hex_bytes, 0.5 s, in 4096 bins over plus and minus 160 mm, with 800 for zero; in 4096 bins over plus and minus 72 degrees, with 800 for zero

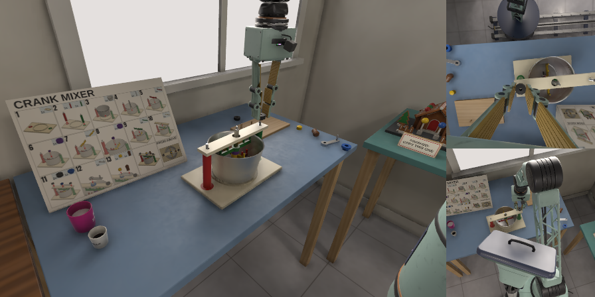R 131 291 741, 0 100 0, -86 0 -51, 29. Base. Camera 488, 2 51 86, 100 -3 0

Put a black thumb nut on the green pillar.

7F780488C800800800E4B800800800
